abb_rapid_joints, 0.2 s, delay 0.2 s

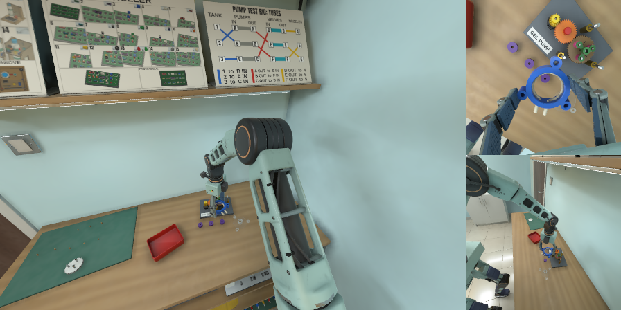R joints -11 42 11 91 -10 48 -40, 547 173 908, 1 0 -100, 91 -41 1, 89. Torso joints 376. Base. Camera 9 130 1535, 85 -5 -52, -6 -100 0
MoveAbsJ [-10.9,41.7,11.1,91.4,-10.4,47.6,-39.9], vmax, fine, tool0;
g_MoveTo 89.4;
Set_torso [376.0];
Set_base [0.0,0.0,0.0];

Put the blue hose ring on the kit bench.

MoveAbsJ [-14.0,39.0,9.9,109.0,-11.7,33.2,-34.6], vmax, fine, tool0;
g_MoveTo 80.1;
